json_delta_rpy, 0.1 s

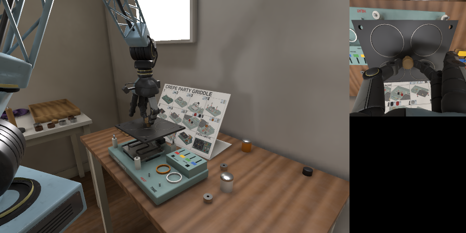R 599 -60 187, 1 1 -100, 51 86 2, 22, tips 0 -24 175, 30 103 173, 0 22 177, -30 95 176. Base. Camera -105 -478 484, 87 36 -34, 38 -93 -3

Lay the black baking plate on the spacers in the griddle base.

{"arm": {"position": {"x": 0.9, "y": 1.6, "z": -5.0}, "grip": 0.05}}
